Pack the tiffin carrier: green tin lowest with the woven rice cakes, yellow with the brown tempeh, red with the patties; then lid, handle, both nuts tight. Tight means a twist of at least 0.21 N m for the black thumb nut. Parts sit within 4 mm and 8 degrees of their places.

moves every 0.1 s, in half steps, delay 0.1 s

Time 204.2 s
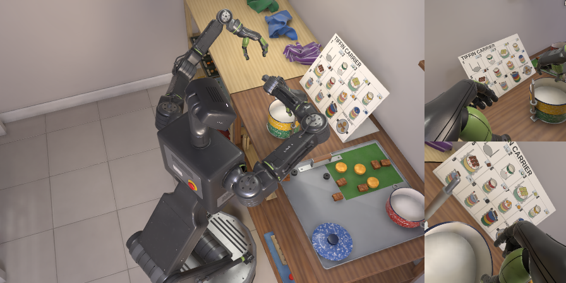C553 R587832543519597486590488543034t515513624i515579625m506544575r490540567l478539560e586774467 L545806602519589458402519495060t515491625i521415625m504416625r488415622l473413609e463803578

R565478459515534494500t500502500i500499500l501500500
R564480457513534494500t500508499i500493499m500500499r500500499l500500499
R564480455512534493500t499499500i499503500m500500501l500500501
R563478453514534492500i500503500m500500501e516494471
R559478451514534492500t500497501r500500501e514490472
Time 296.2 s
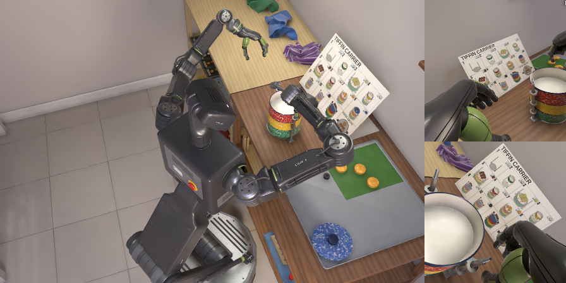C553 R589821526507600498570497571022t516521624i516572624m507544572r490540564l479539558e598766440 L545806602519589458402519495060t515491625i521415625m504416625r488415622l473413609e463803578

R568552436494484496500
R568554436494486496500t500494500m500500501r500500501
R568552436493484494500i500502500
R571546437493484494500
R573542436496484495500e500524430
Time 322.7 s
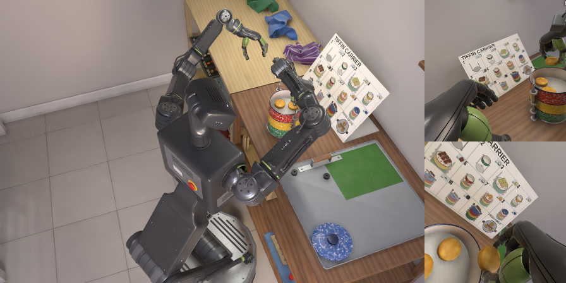C553 R584815540505598483596500526027t515518624i515575625m506544564r490542557l479542552e582760465 L544806602519589458402519495060t515491625i521415625m504416625r488415622l473413609e463803578

R440514522e471520539
R462508512e485526526
R484504503e496520515
Rt501507499i500493499
hold
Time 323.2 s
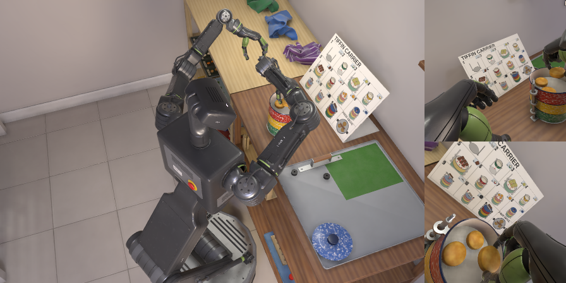C553 R573818545505598483596500526027t515518624i515575625m506544564r490542557l479542552e576764474 L544806602519589458402519495060t515491625i521415625m504416625r488415622l473413609e463803578

hold
hold
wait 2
R500498496
hold
hold
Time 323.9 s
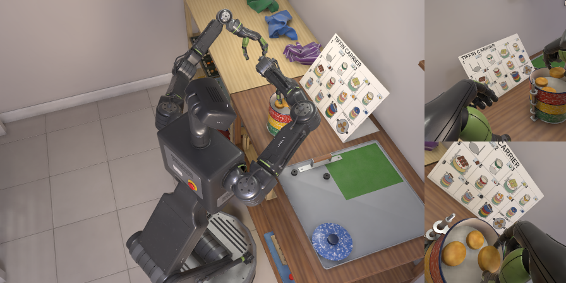C553 R573818545505598483596500526027t515518624i515575625m506544564r490542557l479542552e576764474 L544806602519589458402519495060t515491625i521415625m504416625r488415622l473413609e463803578

hold
R501508493500502500500
R500522489
R501538487
R500548485
R500544485
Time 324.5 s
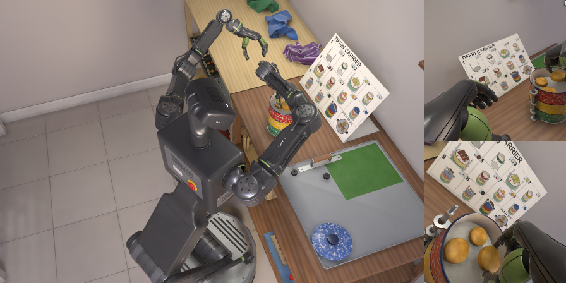C553 R573826543504598483597500526027t515518624i515575625m506544564r490542557l479542552e578768474 L544806602519589458402519495060t515491625i521415625m504416625r488415622l473413609e463803578

R499534487
R498526490
R498520490t500505500i501495500
R499512492t500502500i500498500
R500504496t500499500i500501500
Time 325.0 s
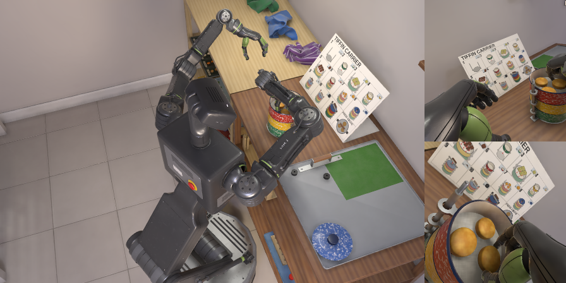C553 R572833541504598483597500526027t515517624i515575625m506544564r490542557l479542552e580771473 L544806602519589458402519495060t515491625i521415625m504416625r488415622l473413609e463803578

Rt500497500i500503500
Rt500497500i500503500
hold
Rt500499500i500502500m500500502r500499502l500499501
R499496498502500499500m500499505r500499504
R499484498m500499507l501497503
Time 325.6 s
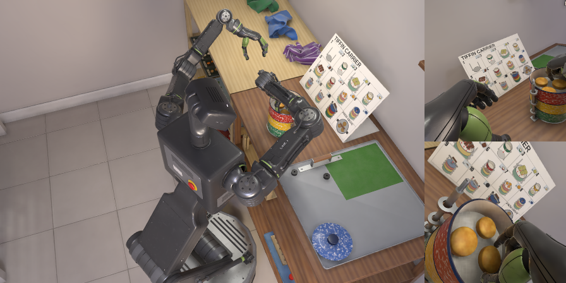C553 R573833541504598483597500525032t515514624i515578625m506544565r490542558l479541552e580772473 L544806602519589458402519495060t515491625i521415625m504416625r488415622l473413609e463803578

R500466500m500500506l500498506e493480499
R501446506m500500505r500500502l500499505e487472501
R500434511r500500502e482470503
R500426511r500500502l501500502
R500426511m500500501r500500502
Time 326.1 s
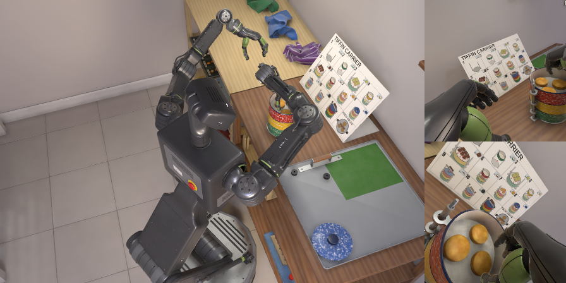C553 R573823543505599484597500525032t515514624i515579625m506543573r490541563l478539558e578766473 L544806602519589458402519495060t515491625i521415625m504416625r488415622l473413609e463803578

R501442506r500500502
R500462500r500500502
R498482496
Rr500499501
hold
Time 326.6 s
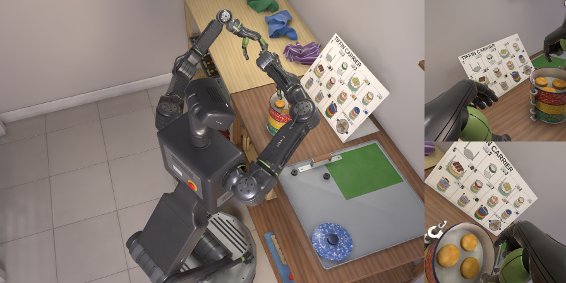C553 R573810545505598483597500525032t515514624i515579625m506543574r490541565l479539560e575761473 L544806602519589458402519495060t515491625i521415625m504416625r488415622l473413609e463803578

R501498497
R503498497t500494500i501506500
R512502493501502502500t500490500i501510500
R528508488504506505500i500509500
R551516482507512506500t500495500
R567522478509516507500
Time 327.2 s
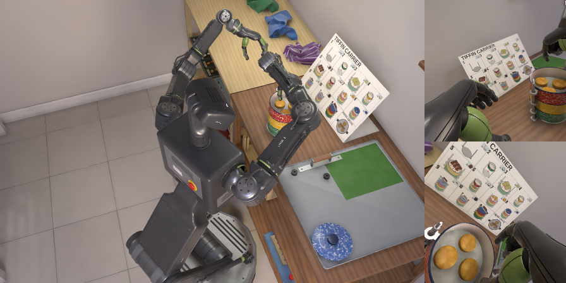C553 R575811544503599484597501524045t515506624i515588626m506543574r490540566l479539560e577762472 L544806602519589458402519495060t515491625i521415625m504416625r488415622l473413609e463803578

R566528476510516509500e537518469
R559534479509514507500e530516474
R535542485e522524486
R513548490e514526496
R504548494
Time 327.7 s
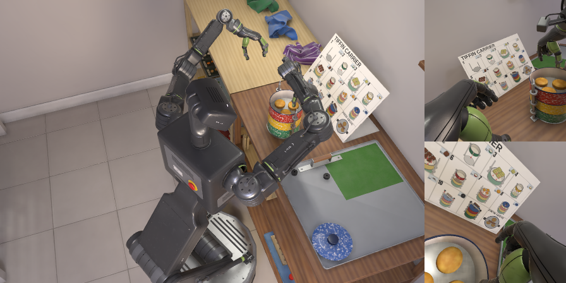C553 R591820540495600492599506512047t515504624i515589626m506543574r490540566l479539560e586767465 L545806602519589458402519495060t515491625i521415625m504416625r488415622l473413609e463803578

R502542495500502500500
R502532495
R499526494
R499520494
R498514496
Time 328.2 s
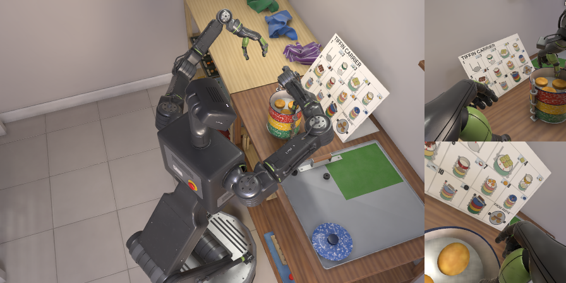C553 R591831539495600492599506511047t515504624i515589626m506543574r490540566l479539560e588773465 L544806602519589458402519495060t515491625i521415625m504416625r488415622l473413609e463803578

R497506499
R496500500
hold
R497496497
R497498497
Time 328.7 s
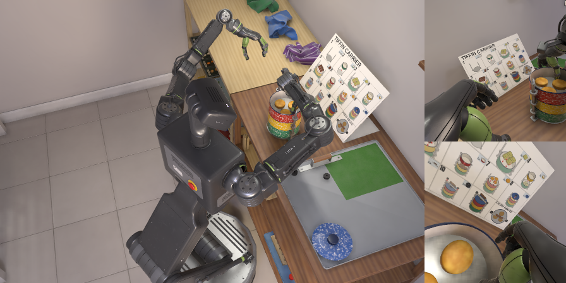C553 R591833539495600492599506511047t515504624i515589626m506543574r490540566l479539560e588774465 L544806602519589458402519495060t515491625i521415625m504416625r488415622l473413609e463803578

hold
R499498498
hold
hold
hold
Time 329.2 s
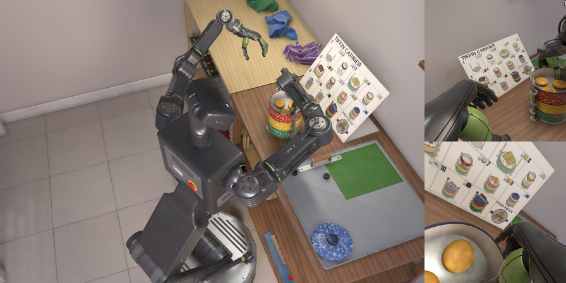C553 R590833540495600492599506511047t515504624i515589626m506543574r490540566l479539560e588774465 L544806602519589458402519495060t515491625i521415625m504416625r488415622l473413609e463803578

R500482496
R502468499t500506500i500496500
R502464510502498499500
R501468528504498498500i500496500
R502478556507498495500t500499500i501500500
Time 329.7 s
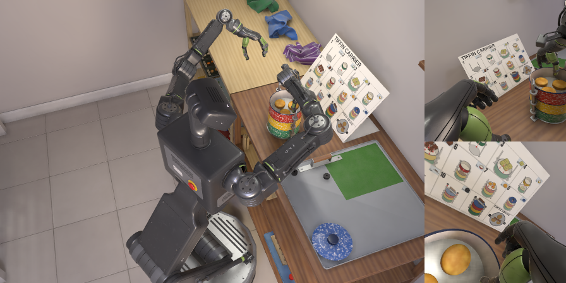C553 R591828541496600492599505512041t515509624i515586626m506543574r490540566l479539560e587772466 L544806602519589458402519495060t515491625i521415625m504416625r488415622l473413609e463803578

R503488577508498492500t500504500i500495500m500500499r500500499l500501499
R503494579508496492500t500502500i500497500m499500500r500501500l500501500
R503498568508496494500t500504500i500496500m500500499e455538552
R504510544t500499500i500500499m500500501r500500501l500500501e468544538
R502524521503500497500t500499500i500501500e482544523
